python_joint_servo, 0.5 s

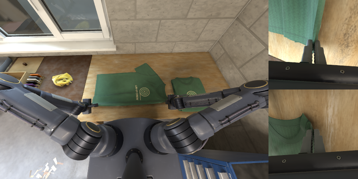R joints 63 55 28 135 -156 40 11, 341 -300 801, 41 0 -91, -91 1 -41, 4. L joints 49 47 6 132 -1 -29 -140, 336 338 799, 41 0 -91, -91 0 -41, 4. Torso joints 588. Base. Head -2 61. Camera 38 -3 1584, 48 -2 -87, -4 -100 0
right.servo_j([1.094, 0.954, 0.486, 2.349, -2.728, 0.697, 0.198])
right.gripper.move(0.004)
left.servo_j([0.862, 0.822, 0.104, 2.301, -0.020, -0.514, -2.442])
left.gripper.move(0.004)
torso.move(0.588)
base.move(0.000, 0.000, 0.000)
head.move(-0.042, 1.064)

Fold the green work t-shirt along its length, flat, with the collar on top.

right.servo_j([1.197, 1.039, 0.516, 2.361, -2.799, 0.765, 0.146])
right.gripper.move(0.005)
left.servo_j([0.926, 0.879, 0.106, 2.312, -0.090, -0.585, -2.443])
left.gripper.move(0.000)
base.move(0.000, 0.000, 0.001)
head.move(-0.044, 1.063)
